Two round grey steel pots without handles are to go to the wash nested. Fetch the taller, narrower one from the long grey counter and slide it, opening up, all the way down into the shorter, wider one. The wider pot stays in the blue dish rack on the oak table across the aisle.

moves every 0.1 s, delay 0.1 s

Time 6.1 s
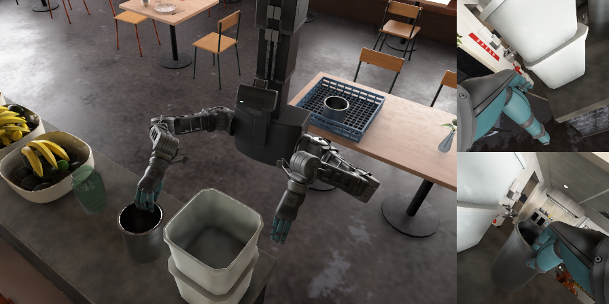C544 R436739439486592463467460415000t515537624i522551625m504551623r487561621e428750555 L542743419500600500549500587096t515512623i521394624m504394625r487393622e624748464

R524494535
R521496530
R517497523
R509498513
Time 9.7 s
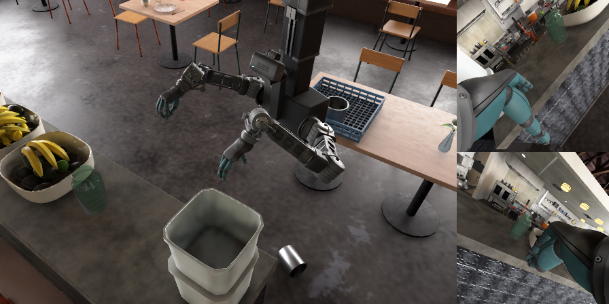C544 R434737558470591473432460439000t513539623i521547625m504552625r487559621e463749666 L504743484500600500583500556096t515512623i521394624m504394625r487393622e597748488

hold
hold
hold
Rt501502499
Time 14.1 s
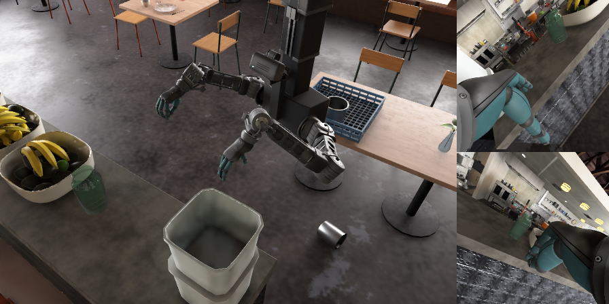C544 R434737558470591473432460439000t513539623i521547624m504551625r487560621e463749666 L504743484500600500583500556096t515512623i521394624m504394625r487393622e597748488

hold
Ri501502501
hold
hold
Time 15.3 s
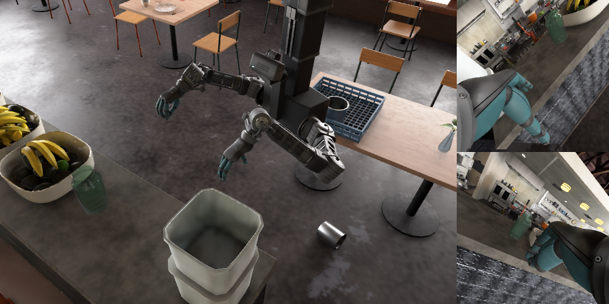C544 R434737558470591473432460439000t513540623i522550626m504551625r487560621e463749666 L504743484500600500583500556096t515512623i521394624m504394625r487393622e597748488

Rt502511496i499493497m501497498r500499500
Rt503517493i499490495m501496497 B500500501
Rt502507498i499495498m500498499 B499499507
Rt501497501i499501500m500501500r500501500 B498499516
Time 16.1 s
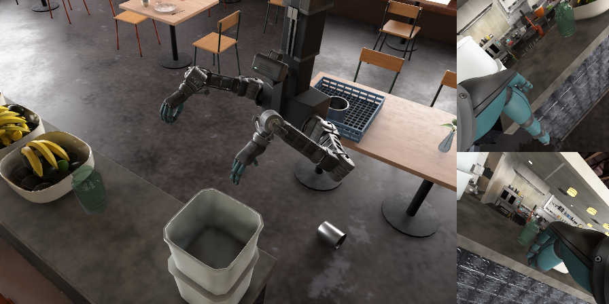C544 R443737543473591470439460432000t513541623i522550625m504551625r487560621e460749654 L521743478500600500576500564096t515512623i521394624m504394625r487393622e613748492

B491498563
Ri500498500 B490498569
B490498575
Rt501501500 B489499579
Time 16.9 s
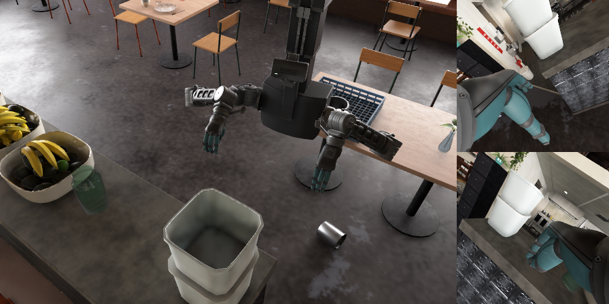C544 R496737498489592461474460412000t514541623i521550625m504551625r487560621e464749605 L594743472500600500542500591096t515512623i521394624m504394625r487393622e672748524

B490502578
B490502573
B491503568
B492503561
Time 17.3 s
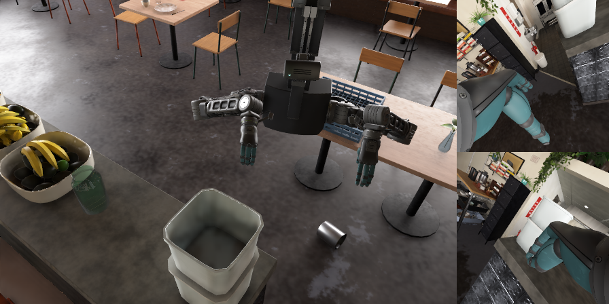C544 R529737484497592460494460409000t514541623i521550625m504551625r487560621e475749581 L631743480500600500521500598096t515512623i521394624m504394625r487393622e695748548

B494503553
B495503544
B496502534
B497501524
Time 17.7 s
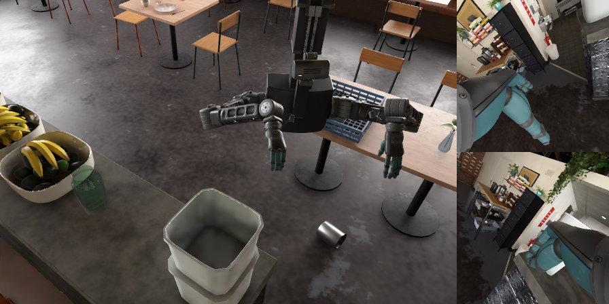C544 R552737479503591460506460409000t514541623i521550625m504551625r487560621e484749568 L653743489500600500508500600096t515512623i521394624m504394625r487393622e708748564

B499501514
hold
hold
hold
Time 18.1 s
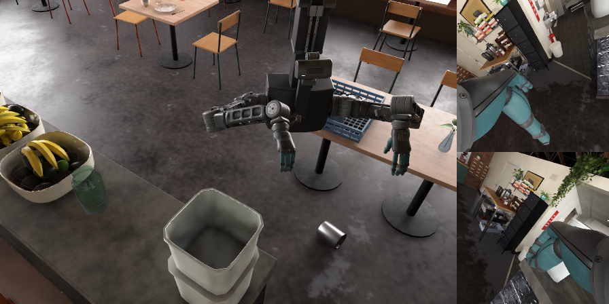C544 R556737478504591460508460409000t514541623i521550625m504551625r487560621e486749566 L657743490500600500505500600096t515512623i521394624m504394625r487393622e709748567

hold
hold
hold
hold
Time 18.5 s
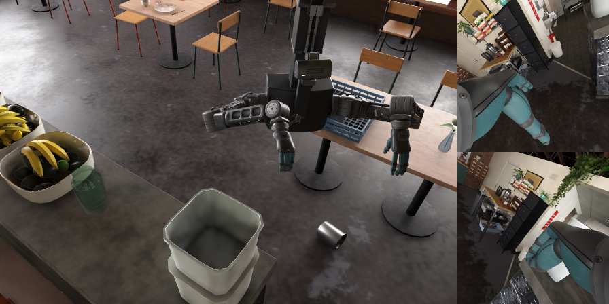C544 R556737478504591460508460409000t514541623i521550625m504551625r487560621e486749566 L657743490500600500505500600096t515512623i521394624m504394625r487393622e709748567

Rt502501500r500501500 L503512502501499500500t500496501i500504501m500505500r500505500
Rt501490503i500510503m499511503r500510503 L508526503502499501500t500489501i500512501m500512500r500512500
Rt501471504i503534504m499532505r500526503 L512539505503498501500t500488501i500514501m500512500r500512500
Rt501455501i500549500m500544502r500533502 L514546507503497501500t500487500i500511500m500512500r500512500
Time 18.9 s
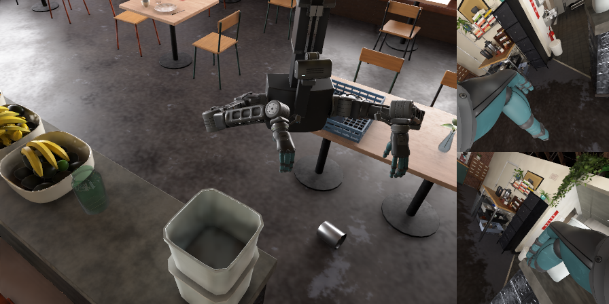C544 R556737478504591460508460409020t515529626i522563629m503565628r487572624e486749566 L659752492500600502504498600082t515502624i521406626m504404625r488404622e714753570

Rt501461498m501540498r500534498 L516552508504496502500t500488500i500511500m500512500r500512500
Rt500474496i498525495r500522497 L517553508505496502500t500496500i500502500m500502500r500507500e520521520
Rm500511497 L516553509505496502500t500485500i500509500m500505500r500505500e519518522
L516553510505496502500t500495500i500502500m500502500
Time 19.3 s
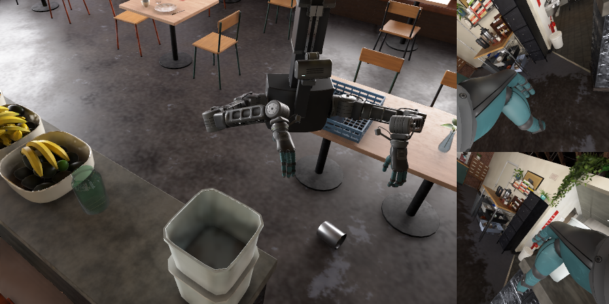C544 R556737478504591460508460409096t515489623i521603625m504605626r487606622e486749566 L666774495497600508498492600062t515490625i521415626m504412625r488415622e722762578

L516554511506496502500t501483498i500509499m500507499
L516554511506496502500t500504500i500499500m500502500
L516553512506495502500i500498500
L516553513506495502500
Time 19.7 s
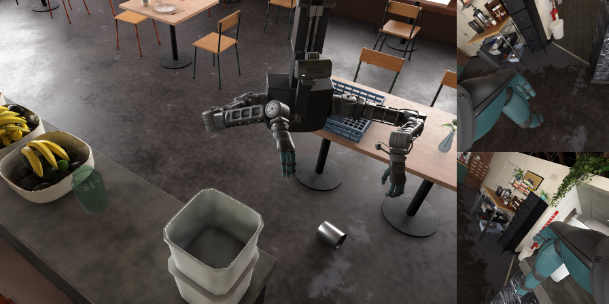C544 R556737478504591460508460409096t515488623i521604625m504606625r487606622e486749566 L673797500493598517492483598053t515486625i521418626m504417625r488416622e728769586

L516552514506495502500
L516552514506495502500
L515552515507495503500
L515552516507495503500
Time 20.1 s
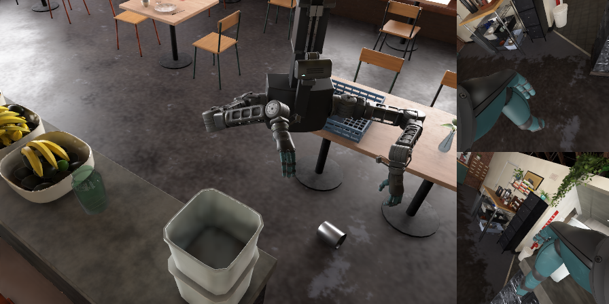C544 R556737478504591460508460409096t515488623i521604625m504606625r487606622e486749566 L679819507488596525486473595057t515489625i521417625m504417625r488416622e732774594

L515552517507495502500
L515552518507495502500
L515552519507494502500
L515551520506494502500
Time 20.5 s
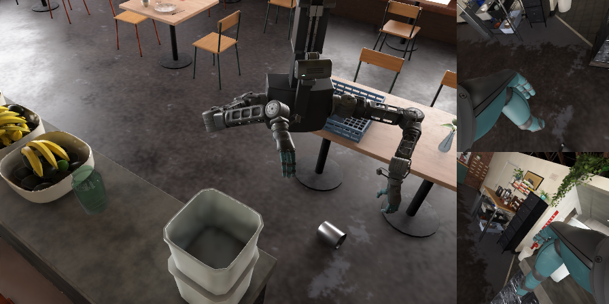C544 R556737478504591460508460409096t515488623i521604625m504606625r487606622e486749566 L685840514483593534480463591057t515489625i521417625m504417625r488416622e734777600

L515551521506494503500
L515550522507494503500
L515550523507494502500
L514549523507495502500
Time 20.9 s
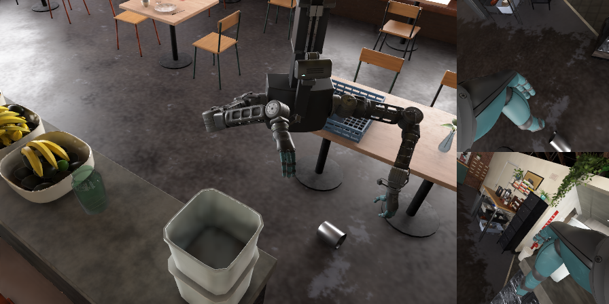C544 R556737478504591460508460409096t515488623i521604625m504606625r487606622e486749566 L691861524476588541473454584057t515489625i521417625m504417625r488416622e734779604

L513549524507495502500e501502501
L513549525507494503500
L513547526506494503500
L514548529507495502500
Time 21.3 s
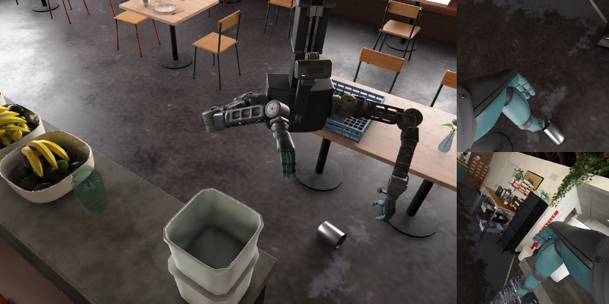C544 R556737478504591460508460409096t515488623i521604625m504606625r487606622e486749566 L697882534469582548469444577057t515489625i521417625m504417625r488416622e734781603

L513547530506495502500
L513547529506495502500
L512546531506495502500
L512545532506495502500
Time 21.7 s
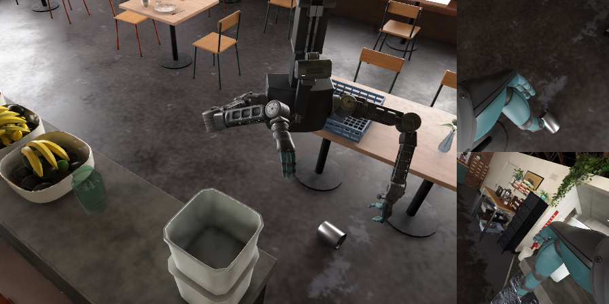C544 R556737478504591460508460409096t515488623i521604625m504606625r487606622e486749566 L702901547463576553466436569057t515489625i521417625m504417625r488416622e733786602

L512545534506495502500
L511544534506495502500
L511543535506495502500
L511542536505495502500
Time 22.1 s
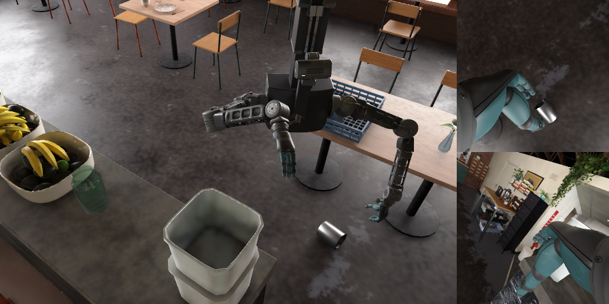C544 R556737478504591460508460409096t515488623i521604625m504606625r487606622e486749566 L706920562456570557463429560057t515489625i521417625m504417625r488416622e731794600

L511541537505496501500
L510541538505496501500
L509540539505496501500
L509539540504496501500
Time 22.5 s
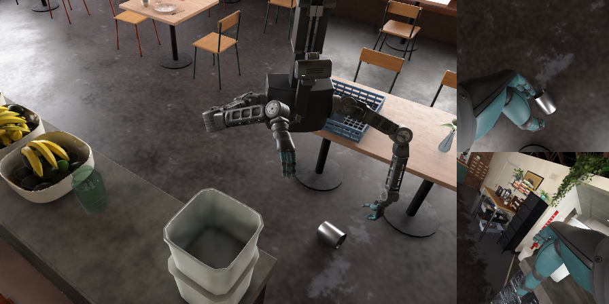C544 R556737478504591460508460409096t515488623i521604625m504606625r487606622e486749566 L710937578451564559462423551057t515489625i521417625m504417625r488416622e727804600

L509537540504497501500e486529504
L508534539504497501500e485529506
L506528532503498501500e486525508
L505521525502498501500
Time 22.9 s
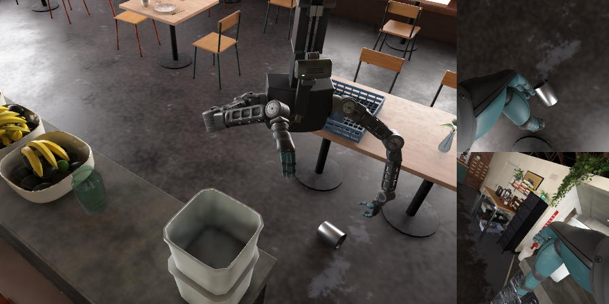C544 R556737478504591460508460409096t515488623i521604625m504606625r487606622e486749566 L714951594447560560461420545057t515489625i521417625m504417625r488416622e721817603

L503511513
L501503504
L500500499
hold
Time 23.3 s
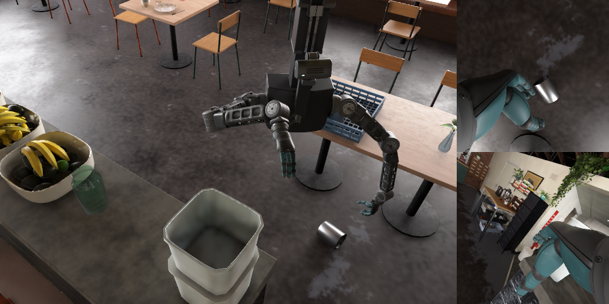C544 R556737478504591460508460409096t515488623i521604625m504606625r487606622e486749566 L714954597446559560461419544057t515489625i521417625m504417625r488416622e719819604

hold
hold
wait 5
R500501500 L500501500
R500503500e500503500 L500503500e500503499
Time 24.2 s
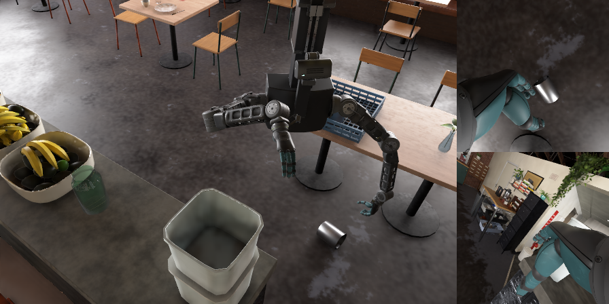C544 R556737478504591460508460409096t515488623i521604625m504606625r487606622e486749566 L714954597446559560461419544057t515489625i521417625m504417625r488416622e719820604

R500507500e500507500 L500507500e501506499
R500511500e500511500 L500511500e501510500
R500514500e500514500 L500514500e501513500
R500517500e500518500 L500517500e501517500
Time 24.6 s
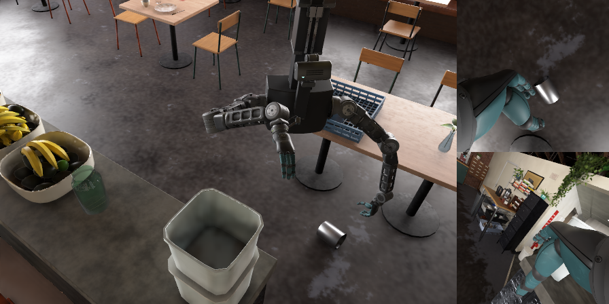C544 R556741478504591460508460409096t515488623i521604625m504606625r487606622e486753566 L714957597446559560461419544057t515489625i521417625m504417625r488416622e719824604

R500521500e500521500 L500521500e501520500
R500524500e500524500 L500524501e499524500
R500527500e499525500 L500527500e497527500
R500528500e498526500 L500528500e495529501
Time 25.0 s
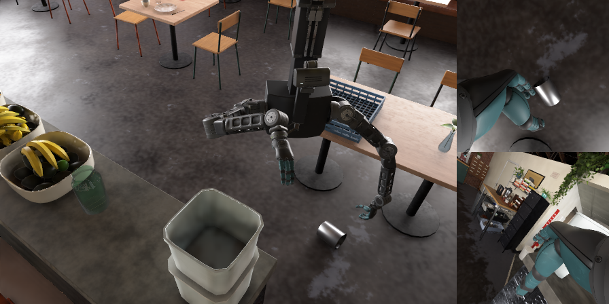C544 R556750478504591460508460409096t515488623i521604625m504606625r487606622e486763566 L714967597446559560461419544057t515489625i521417625m504417625r488416622e719834604

R500526500e499524500 L500526500e496527501
R500521500e500521500 L500521500e500521500
R500519500e500520500 L500520500e502519499
R500522500e500522500 L501522499e500522500
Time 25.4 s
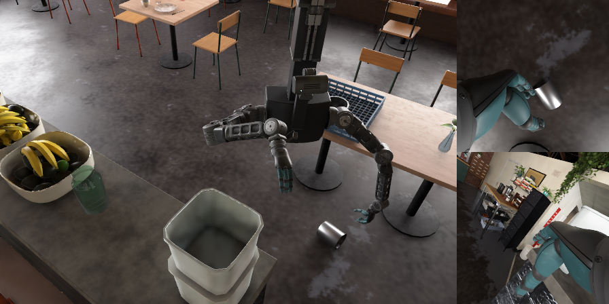C544 R556760478504591460508460409096t515488623i521604625m504606625r487606622e486772566 L714977597446559560461419544057t515489625i521417625m504417625r488416622e718844604

R500522500e500522500 L500522500e500522500
R499522500e500522500 L499522501e500521500
R500522500e500522500 L500522500e500522500
R500522500e500522500 L501522499e500521500
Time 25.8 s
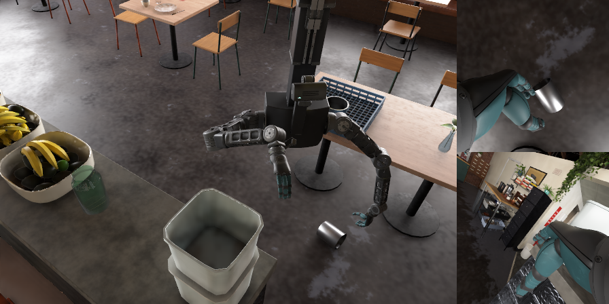C544 R555770478504591460508460409096t515488623i521604625m504606625r487606622e486782566 L714986597446559560461419544057t515489625i521417625m504417625r488416622e718854604

R500522500e500522500 L500522500e500522500
R500521500e500522500 L500521500e501521500
R500522500e500522500 L500522500e500522500
R500522500e500522500 L500522500e500522500
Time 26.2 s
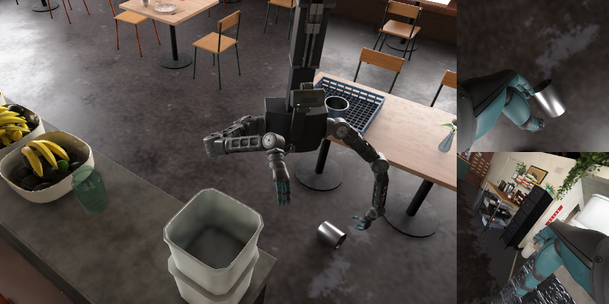C544 R556779478504591460508460409096t515488623i521604625m504606625r487606622e486791566 L714996597446559560461419544057t515489625i521417625m504417625r488416622e718863604

R500521500e500521500 L500521500e501521500
R500522500e500522500 L500522500e500522500
R500521500e500522500 L500522500e500521500
R500522500e500522500 L500523500e500522500
